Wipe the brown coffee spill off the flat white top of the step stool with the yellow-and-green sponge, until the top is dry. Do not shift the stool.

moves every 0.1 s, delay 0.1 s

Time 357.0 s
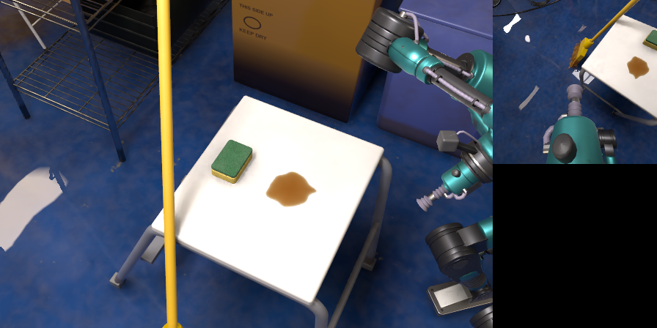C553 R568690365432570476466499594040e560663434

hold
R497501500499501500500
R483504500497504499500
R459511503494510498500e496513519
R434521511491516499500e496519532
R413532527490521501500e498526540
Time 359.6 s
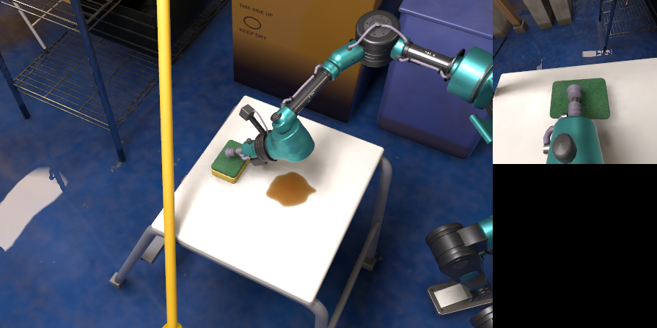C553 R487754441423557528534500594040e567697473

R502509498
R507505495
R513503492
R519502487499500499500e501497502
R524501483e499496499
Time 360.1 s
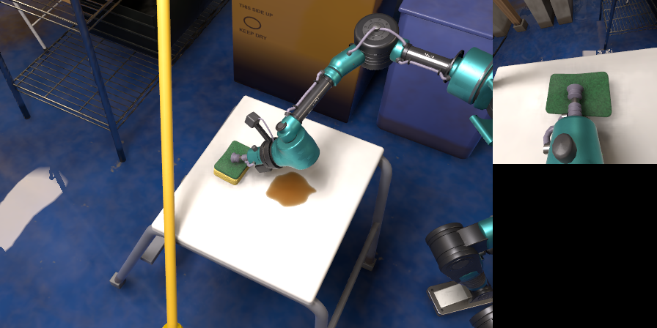C553 R491756438423557528534500594040e567698473

R527501481500500498500
R528502481500500498500
R528502481
R529501481499500498500
R529501481
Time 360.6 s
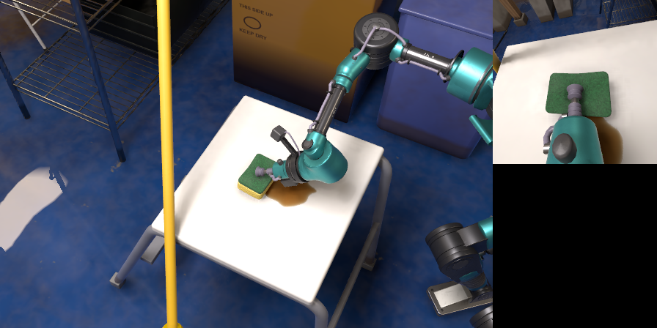C553 R505756428424558528534500594040e566697473

R529501481500500498500
R529501482e494499491
R529502482500500498500e493499489
R528502482
R527501485
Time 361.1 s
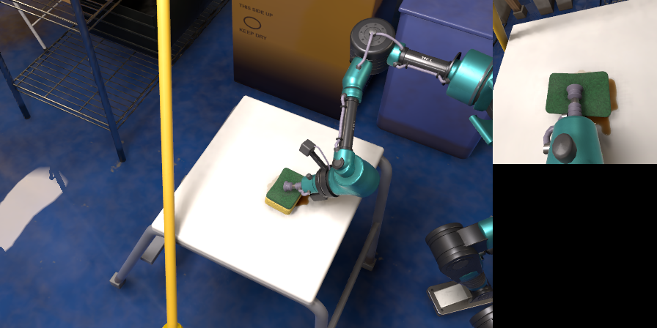C553 R522756417425561527534500594040e563698468

R525501492499501499500
R521501499499500498500
R517501509500500498500
R511501517
R501501520
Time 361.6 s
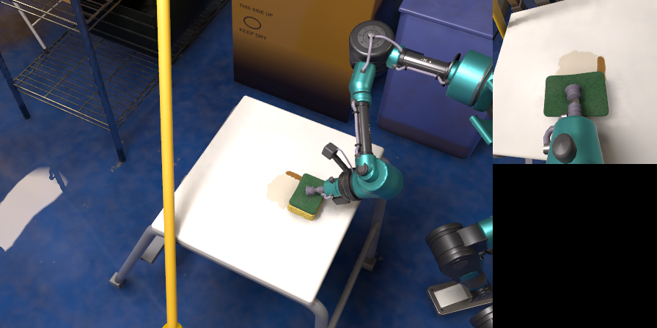C553 R532756417427563526534500594040e563699469

R491501519e510495515
R481501519501500501500
R475501519
R472501519501500501500
R471500519
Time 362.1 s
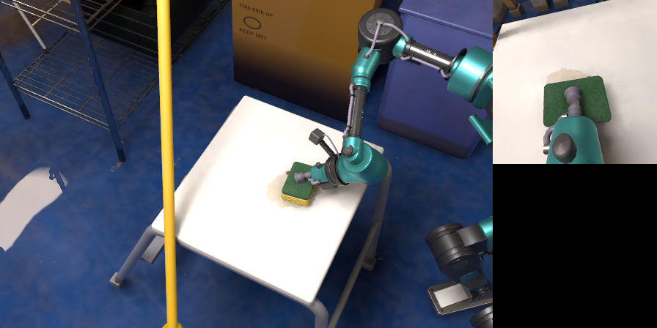C553 R524756427426562527534500594040e569697477

R470500518500500502500
R470501517
R469501514501500502500e499497499
R467501511e495497494
R467501509501500502500e494499493
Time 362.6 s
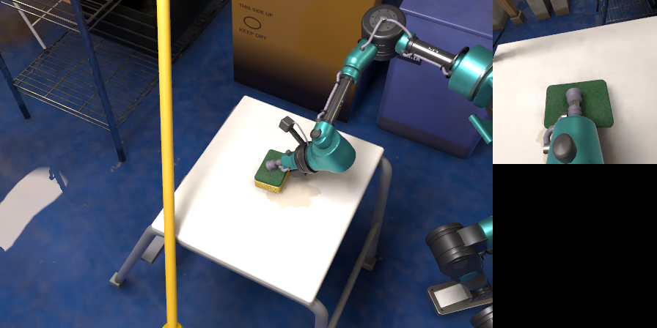C553 R507756435424559528534500594040e571697479

R467501509
R468501509501500502500
R470501508
R474501507
R479501505500500501500
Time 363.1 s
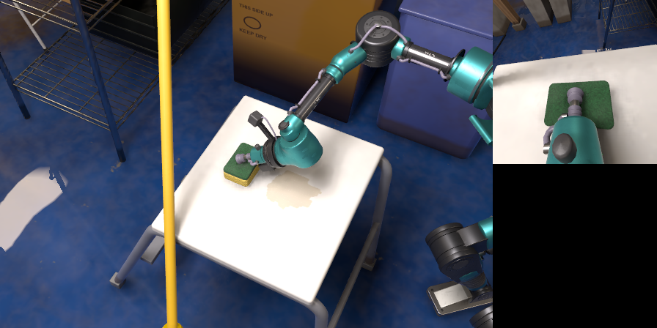C553 R489756440423557528535500594040e567697473

R488501503
hold
hold
R500500501
R500494501
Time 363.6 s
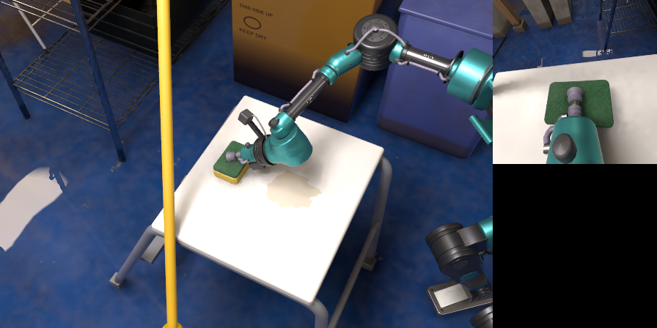C553 R486756441423557528535500594040e566698472

R500486500
R504476498e505488507
R510467496e506484508
R519463494500500499500
R525463491
